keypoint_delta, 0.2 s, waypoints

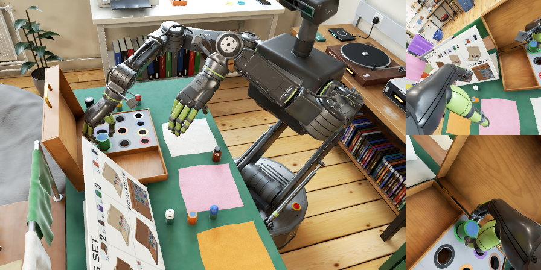R -274 783 781, 2 100 -1, -85 1 -53, 35, tips 15 21 124, 24 70 126, 6 71 125, -10 43 56, -22 42 51. L 9 588 676, 0 100 0, 76 0 65, 96, tips 15 12 123, 21 -106 124, 4 -106 125, -13 -107 122, -28 -104 102. Base. Camera 1635, 5 69 72, 100 -8 0

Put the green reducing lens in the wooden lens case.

R496503499491499494515500509t501514497i499493499m500493497r500500500l501499500 L500500500500500501500499501
